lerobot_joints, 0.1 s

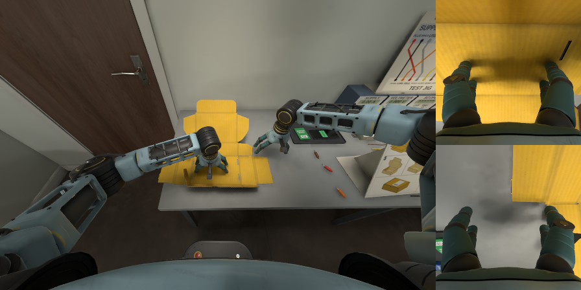R joints 98 43 -121 89 94 -63 -45, 524 -242 820, 7 -1 -100, 1 100 -1, 112, tips 18 -66 131, 19 66 131, -19 66 131, -19 -66 131. L joints 55 21 -76 96 51 -91 -21, 445 29 787, 13 0 -99, 1 100 0, 112, tips 19 67 131, 19 -67 131, -19 -67 131, -19 66 131. Torso joints 661. Base. Head 0 52. Camera 126 -1 1354, 62 0 -79, 0 -100 0
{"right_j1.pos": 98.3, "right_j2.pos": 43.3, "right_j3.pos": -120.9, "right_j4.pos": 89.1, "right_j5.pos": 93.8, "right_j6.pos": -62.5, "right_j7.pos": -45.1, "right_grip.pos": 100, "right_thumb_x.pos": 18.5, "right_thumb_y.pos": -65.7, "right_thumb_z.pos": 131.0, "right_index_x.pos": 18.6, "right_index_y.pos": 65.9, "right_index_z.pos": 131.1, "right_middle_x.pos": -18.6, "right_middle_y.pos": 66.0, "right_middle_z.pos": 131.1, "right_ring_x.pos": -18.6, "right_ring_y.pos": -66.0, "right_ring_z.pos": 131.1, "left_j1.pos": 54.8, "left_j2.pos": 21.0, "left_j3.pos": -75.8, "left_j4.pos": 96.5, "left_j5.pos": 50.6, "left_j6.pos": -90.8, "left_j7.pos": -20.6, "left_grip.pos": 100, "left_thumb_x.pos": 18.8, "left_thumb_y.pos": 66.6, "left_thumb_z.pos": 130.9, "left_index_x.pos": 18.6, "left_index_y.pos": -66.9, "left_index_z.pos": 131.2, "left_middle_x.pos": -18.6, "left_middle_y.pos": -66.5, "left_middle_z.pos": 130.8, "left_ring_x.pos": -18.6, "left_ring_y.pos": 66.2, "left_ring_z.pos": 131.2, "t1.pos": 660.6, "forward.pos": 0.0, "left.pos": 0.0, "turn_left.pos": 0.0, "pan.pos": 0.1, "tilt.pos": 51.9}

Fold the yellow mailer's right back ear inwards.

{"right_j1.pos": 92.4, "right_j2.pos": 34.2, "right_j3.pos": -117.4, "right_j4.pos": 70.9, "right_j5.pos": 98.5, "right_j6.pos": -63.5, "right_j7.pos": -54.2, "right_grip.pos": 100, "right_thumb_x.pos": 18.4, "right_thumb_y.pos": -65.9, "right_thumb_z.pos": 131.0, "right_index_x.pos": 18.6, "right_index_y.pos": 65.7, "right_index_z.pos": 131.6, "right_middle_x.pos": -18.6, "right_middle_y.pos": 65.7, "right_middle_z.pos": 131.2, "right_ring_x.pos": -18.6, "right_ring_y.pos": -65.7, "right_ring_z.pos": 131.2, "left_j1.pos": 54.2, "left_j2.pos": 21.1, "left_j3.pos": -76.7, "left_j4.pos": 96.0, "left_j5.pos": 49.6, "left_j6.pos": -89.6, "left_j7.pos": -20.5, "left_grip.pos": 92, "left_thumb_x.pos": 19.4, "left_thumb_y.pos": 62.7, "left_thumb_z.pos": 132.3, "left_index_x.pos": 18.6, "left_index_y.pos": -63.9, "left_index_z.pos": 132.5, "left_middle_x.pos": -18.6, "left_middle_y.pos": -66.2, "left_middle_z.pos": 131.1, "left_ring_x.pos": -18.6, "left_ring_y.pos": 66.4, "left_ring_z.pos": 131.2, "t1.pos": 659.8, "forward.pos": 0.0, "left.pos": -0.1, "turn_left.pos": 0.0, "pan.pos": 0.2, "tilt.pos": 51.9}
